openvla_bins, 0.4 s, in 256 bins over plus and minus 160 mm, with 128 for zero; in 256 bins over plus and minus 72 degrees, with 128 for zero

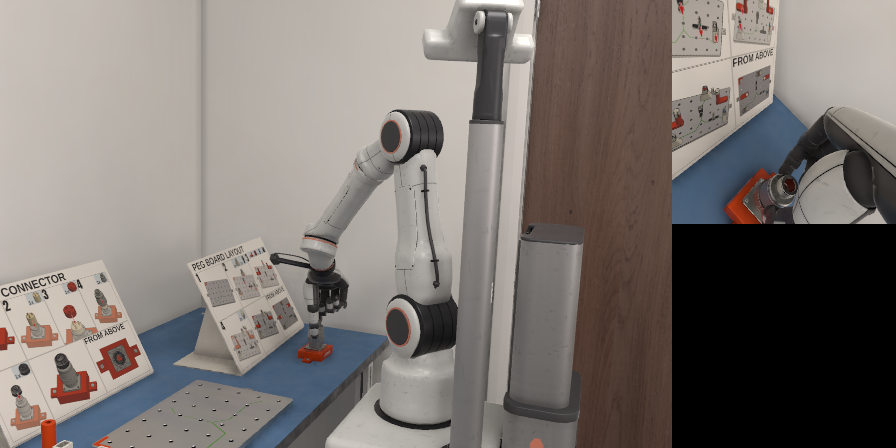R -52 272 1737, -4 99 16, 12 -15 98, 22, tips 21 37 177, 22 98 178, 9 62 105, -14 57 94, -30 55 84. Base. Camera 614, 3 -99 -15

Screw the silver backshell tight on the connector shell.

128 128 129 128 135 129 35 128 127 128 127 128 128 128 128 128 128 128 128 128 128 128 128 128 128
